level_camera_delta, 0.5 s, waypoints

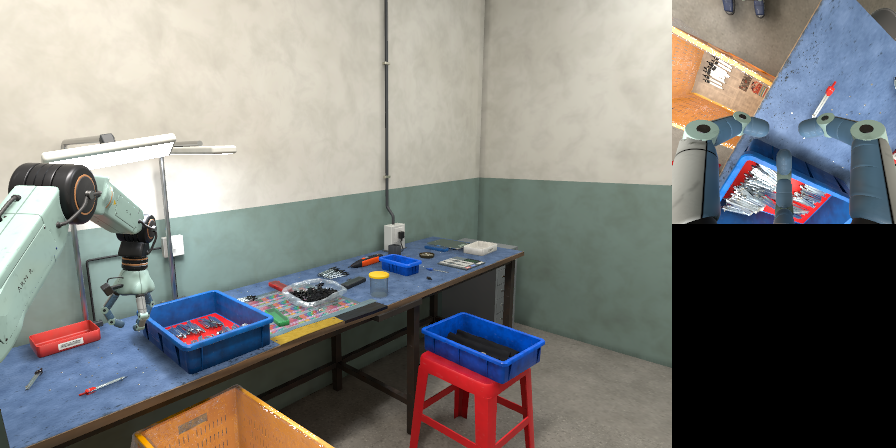R -522 438 1028, -10 99 -11, -71 0 70, 36, tips 0 -26 133, 22 13 132, -22 13 132. Base. Camera 622, 0 18 98, 100 3 0

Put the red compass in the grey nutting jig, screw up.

R368654520511497488501t500500500i500500500m500500500
